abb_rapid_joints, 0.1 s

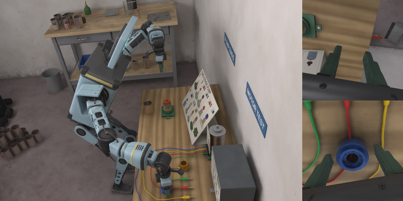R joints 115 65 -93 54 93 -84 -30, 530 -628 23, -1 0 -100, 33 -95 -1, 76. L joints 152 47 -98 120 -64 93 75, 406 193 231, 1 0 -100, -6 100 0, 40. Torso joints 369. Base. Camera 744 -1455 1256, -21 77 -61, 98 17 -12
T_ROB_R: MoveAbsJ [115.3,64.8,-92.7,53.8,92.6,-84.0,-30.2], vmax, fine, tool0;
T_ROB_R: g_MoveTo 75.9;
T_ROB_L: MoveAbsJ [152.1,47.0,-98.0,119.7,-63.7,93.1,75.1], vmax, fine, tool0;
T_ROB_L: g_MoveTo 40.5;
Set_torso [369.0];
Set_base [0.0,0.0,0.0];

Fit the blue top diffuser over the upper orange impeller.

T_ROB_R: g_MoveTo 35.9;
